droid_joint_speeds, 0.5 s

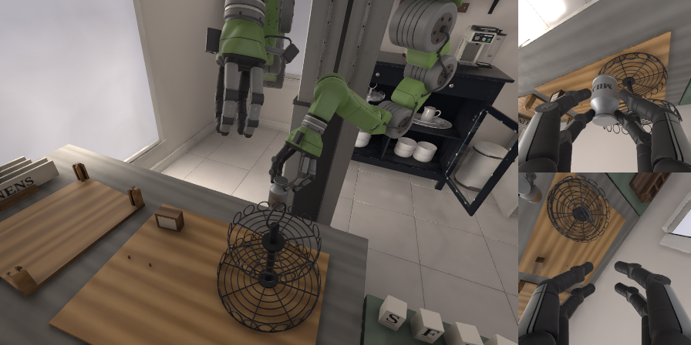R joints -13 11 97 28 55 -142 33, 597 -79 424, 41 9 -91, 73 57 38, 29, tips 18 -23 147, 18 22 146, -18 23 147, -18 -23 146. L joints -40 -45 66 99 25 -107 -43, 402 -27 189, 49 -22 -84, 42 91 0, 38, tips 19 27 147, 18 -27 147, -18 -20 150, -18 21 150. Torso joints 729. Base. Camera 946 89 614, -77 -26 -59, -36 93 6

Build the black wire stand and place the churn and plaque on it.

[0.00, -0.01, -0.01, 0.01, -0.01, 0.02, -0.01, 0.76, 0.000, 0.000, 0.000, 0.000, 0.000, 0.000, 0.000, 0.000, 0.000, 0.000, 0.000, 0.000, 0.63, -0.21, -0.62, 0.48, 0.06, 0.63, -0.80, 0.69, 0.000, 0.000, 0.000, 0.000, 0.000, 0.000, 0.000, 0.000, 0.000, 0.000, 0.000, 0.000, 0.005, 0.000, 0.000, 0.000]
